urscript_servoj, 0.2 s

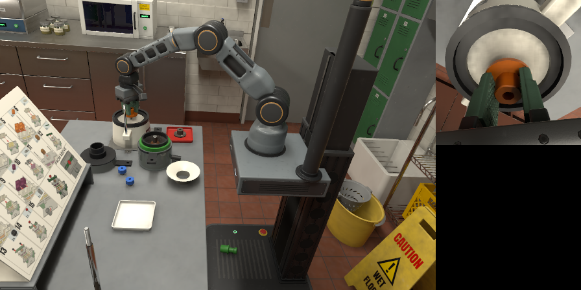R joints 17 44 77 1 59 22, 586 -162 957, 0 1 -100, 64 77 1, 27. Torso joints 521. Base. Camera 356 991 1555, -10 -84 -54, -99 6 9
servoj([0.3028, 0.7645, 1.3445, 0.0123, 1.0314, 0.3880])
rq_move(183)
set_torso([0.521])
set_base([0.000, 0.000, 0.0000])

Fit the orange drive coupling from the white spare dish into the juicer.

servoj([0.3029, 0.7814, 1.3503, 0.0126, 1.0090, 0.3874])
rq_move(252)
set_base([0.000, 0.000, 0.0001])
